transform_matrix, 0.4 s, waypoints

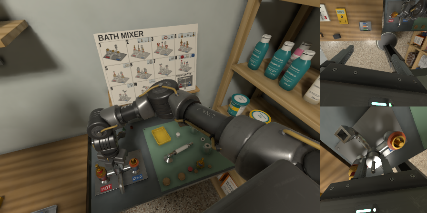R 489 -5 101, 0 0 -100, -57 -82 0, 38. L 400 270 531, 0 0 -100, -39 -92 0, 110. Base. Head -27 43. Camera 124 -38 768, 65 -33 -69, -46 -89 0
right matrix: 0.819 -0.574 0.002 0.489 -0.574 -0.819 0.000 -0.005 0.001 -0.001 -1.000 0.101; gripper: 0.038
left matrix: 0.920 -0.391 -0.001 0.400 -0.391 -0.920 -0.002 0.270 0.000 0.002 -1.000 0.531; gripper: 0.110
base: 0.000 0.000 0.000
head: -0.476 0.758

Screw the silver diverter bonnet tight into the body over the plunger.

right matrix: 0.062 -0.998 0.001 0.489 -0.998 -0.062 -0.002 -0.004 0.002 -0.001 -1.000 0.100; gripper: 0.028
left matrix: 0.920 -0.391 -0.001 0.400 -0.391 -0.920 -0.002 0.271 0.000 0.002 -1.000 0.531
base: 0.000 0.000 0.001
head: -0.474 0.758
